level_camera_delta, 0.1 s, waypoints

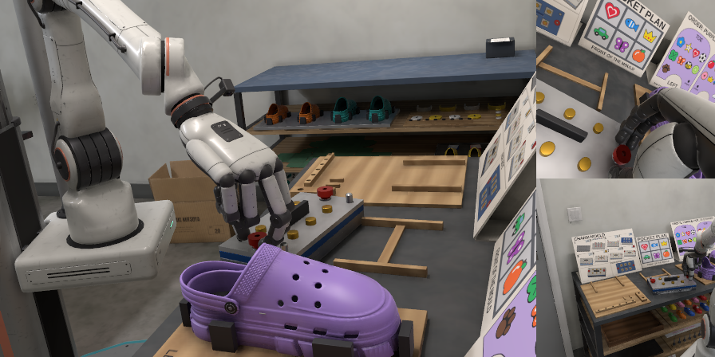R -59 356 816, 0 100 1, 74 1 -67, 34, tips 21 39 176, 34 94 178, 9 94 177, -14 57 94, -30 56 84. Base. Camera 1224, -4 31 95, 99 11 0

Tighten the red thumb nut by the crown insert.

R501500499501459499501t500500500i500500500m500500500r500500499l500500500 B500500500
